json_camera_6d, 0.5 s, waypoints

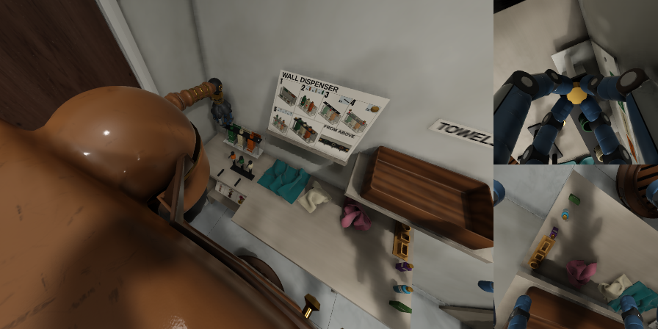R 642 347 336, 0 60 80, -70 -57 42, 195, tips 0 -110 179, 109 0 179, 0 109 179, -109 0 179. L -153 -291 1149, 8 50 86, 13 -86 49, 20, tips 0 21 178, 19 0 178, 0 -18 177, -21 1 179. Base. Head 45 53. Camera 946, 0 -60 -80
{"right": {"position": [0.642, 0.347, 0.336], "rotation": [-0.710, 0.565, -0.420, -0.704, -0.570, 0.424], "gripper": 0.195, "thumb": [0.000, -0.110, 0.179], "index": [0.109, 0.000, 0.179], "middle": [0.000, 0.109, 0.179], "ring": [-0.109, 0.000, 0.179]}, "left": {"position": [-0.153, -0.291, 1.149], "rotation": [-0.988, -0.079, 0.134, 0.135, -0.864, 0.485], "gripper": 0.020, "thumb": [0.000, 0.021, 0.178], "index": [0.019, 0.000, 0.178], "middle": [0.000, -0.018, 0.177], "ring": [-0.021, 0.001, 0.179]}, "base": [0.000, 0.000, 0.000], "head": [0.790, 0.930]}

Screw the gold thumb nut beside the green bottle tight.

{"right": {"position": [0.642, 0.347, 0.336], "rotation": [-0.710, 0.566, -0.420, -0.704, -0.570, 0.424], "gripper": 0.195, "thumb": [0.000, -0.110, 0.179], "index": [0.109, 0.000, 0.179], "middle": [0.000, 0.109, 0.179], "ring": [-0.109, 0.000, 0.179]}, "left": {"position": [-0.152, -0.293, 1.148], "rotation": [-0.989, -0.052, 0.139, 0.110, -0.887, 0.448], "gripper": 0.021, "thumb": [0.000, 0.022, 0.178], "index": [0.020, 0.000, 0.178], "middle": [0.000, -0.020, 0.177], "ring": [-0.022, 0.001, 0.179]}, "base": [0.000, 0.000, 0.000], "head": [0.789, 0.930]}
